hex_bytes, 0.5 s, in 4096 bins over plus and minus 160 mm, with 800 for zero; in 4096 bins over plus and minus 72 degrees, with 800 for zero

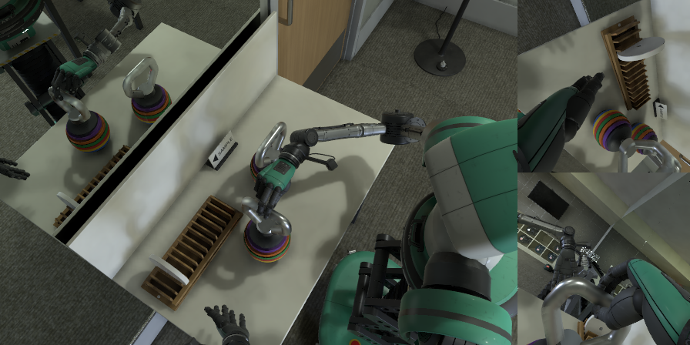R -15 987 437, -40 67 -62, -37 -74 -57, 20, tips 15 28 124, 23 63 125, 7 63 125, -10 43 56, -22 42 51. L -101 1043 246, 17 13 98, 40 -92 5, 27, tips 55 -104 74, 27 -143 97, 4 -150 106, -17 -144 97, -39 -120 89. Base. Camera 1240, -3 87 49, 100 4 0

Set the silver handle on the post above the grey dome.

80179985E800800800F27800800800800800800800800800800800800800800800800800800800800800B6C800800800800800800800800800800800800800800800800800800
